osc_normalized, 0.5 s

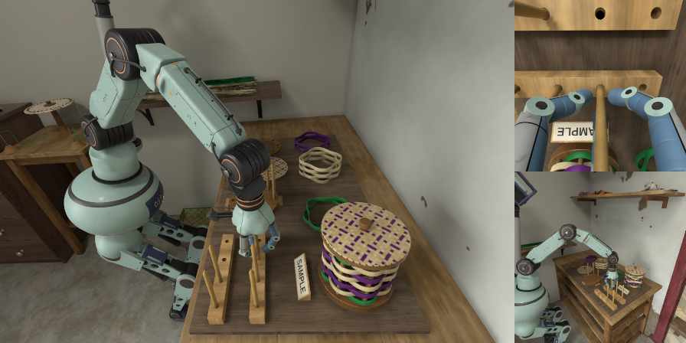R 452 -340 86, 1 0 -100, 50 86 1, 21, tips 0 -18 147, 16 9 147, -16 9 147. Base. Camera 509 -745 591, -8 82 -56, 100 3 -9

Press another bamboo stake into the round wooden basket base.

[0.000, 0.000, 0.000, 0.000, 0.000, 0.000, 1.00, 0.000, 0.041, 0.001, -0.038, -0.025, 0.002, 0.039, -0.022, 0.002, 0.000, 0.000, 0.000]
